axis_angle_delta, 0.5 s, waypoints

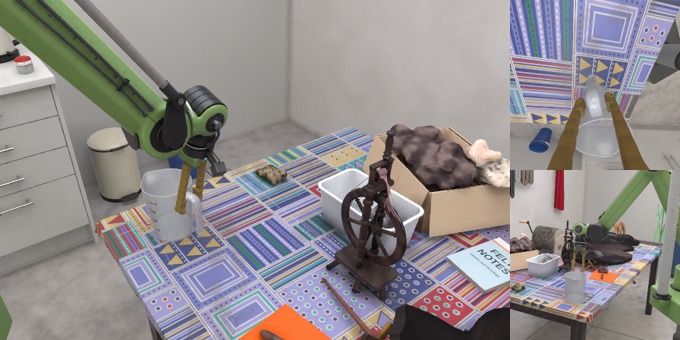R 381 504 897, -25 11 -96, -43 -90 0, 39. Camera 694 -264 1494, -17 83 -53, 98 18 -2

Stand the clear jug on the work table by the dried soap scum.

position: 0.3 -0.2 0.9; rotation: 0.11 0.49 0.86 0.1; gripper: 4.6
